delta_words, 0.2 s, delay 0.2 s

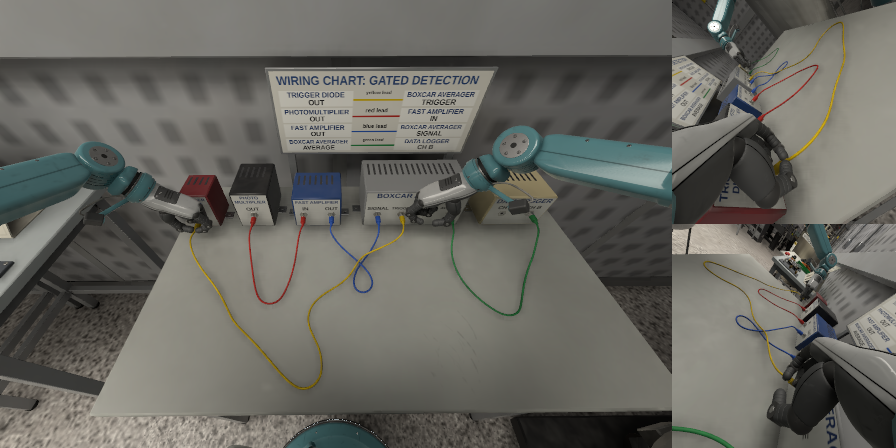R 206 441 378, 0 100 0, -99 0 16, 8, tips 18 31 107, 18 63 108, 7 43 74. L -335 481 389, -1 100 7, -100 0 -6, 0, tips 17 -38 106, 19 -54 108, 7 -44 64. Base. Head 0 49. Camera 516, 0 76 65, 100 0 0

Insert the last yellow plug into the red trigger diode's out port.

R right 0t500500500i500500500m500500500 L up 1 away 9 ccw 2t501496498i501504498m500500500 B500500500
